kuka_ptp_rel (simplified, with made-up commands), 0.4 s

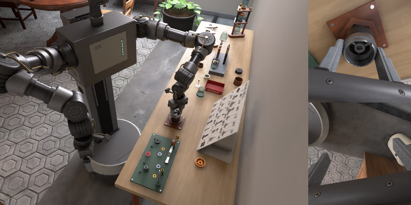R joints -48 140 31 119 -51 14 102, 458 -357 961, 0 0 -100, 83 -56 0, 110. L joints 88 30 -113 112 -68 -10 160, 447 212 797, 0 -1 -100, 18 98 -1, 55. Torso joints 710. Base. Camera 973 -516 1764, -50 51 -70, 69 72 3

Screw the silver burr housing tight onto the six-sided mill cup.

R: PTP_REL {A1 0.37, A2 -0.03, A3 0.01, A4 0.03, A5 -0.16, A6 0.33, A7 -0.04}
L: PTP_REL {A1 1.96, A2 -0.66, A3 -2.67, A4 0.42, A5 2.08, A6 0.84, A7 -18.10}
L: GRIP(46.6)
SET_torso({t1 -2.5})
